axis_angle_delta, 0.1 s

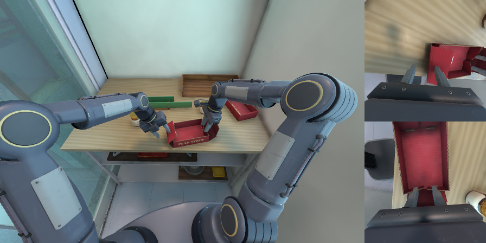R 473 -240 55, 1 21 -98, 100 -2 1, 36. L 474 -22 63, 0 -35 -94, -1 -94 35, 49. Base. Camera 48 -18 607, 65 -15 -74, -23 -97 0

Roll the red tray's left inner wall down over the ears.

right position: -0.2 0.1 -0.7; rotation: -0.12 0.95 0.29 0.6; gripper: 3.6
left position: 0.0 -1.6 -0.6; rotation: -1.00 0.00 0.00 4.6; gripper: 4.6
base: 0.0 0.0 0.0
